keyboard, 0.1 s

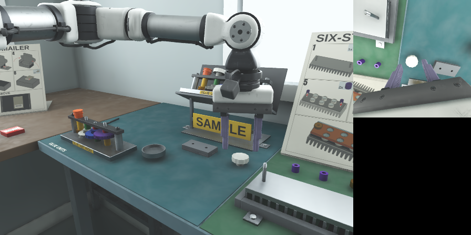R 125 220 493, 0 100 0, -96 0 26, 51. Base. Camera 269, -1 30 95, 100 4 0

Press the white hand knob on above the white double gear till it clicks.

> f10
